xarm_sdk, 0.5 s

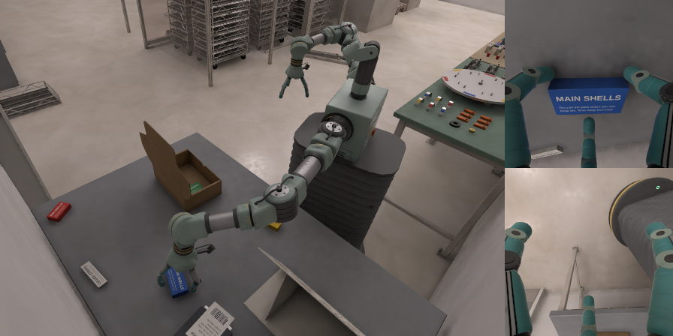R 395 -259 179, 0 0 -100, -65 76 0, 142, tips 0 -82 146, 71 41 147, -70 41 147. L 269 812 21, 7 16 -98, -99 10 -5, 95, tips 0 56 146, 48 -28 146, -49 -28 147. Base. Camera -152 1166 976, 35 -66 -67, -86 -51 5
right.set_servo_cartesian([395.1, -259.2, 178.6, -180.0, 0.2, -139.2])
right.set_gripper_position(850)
right.move_thumb(0.0, -81.8, 146.4)
right.move_index(70.9, 41.1, 146.8)
right.move_middle(-70.4, 40.6, 147.0)
left.set_servo_cartesian([269.1, 812.2, 21.2, -176.8, 9.6, -95.0])
left.set_gripper_position(570)
left.move_thumb(0.0, 55.6, 146.3)
left.move_index(47.8, -28.1, 146.1)
left.move_middle(-48.6, -27.8, 146.6)
base.move(0.0, 0.0, 0.0)

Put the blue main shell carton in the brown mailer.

right.set_servo_cartesian([395.5, -258.5, 178.6, -180.0, 0.2, -139.2])
right.move_thumb(0.0, -80.8, 147.2)
right.move_index(70.8, 41.1, 146.9)
right.move_middle(-70.7, 40.9, 146.8)
left.set_servo_cartesian([268.6, 812.8, 19.9, -177.0, 9.7, -95.0])
left.set_gripper_position(345)
left.move_thumb(0.0, 36.0, 146.4)
left.move_index(30.3, -17.5, 146.1)
left.move_middle(-30.0, -17.4, 146.7)
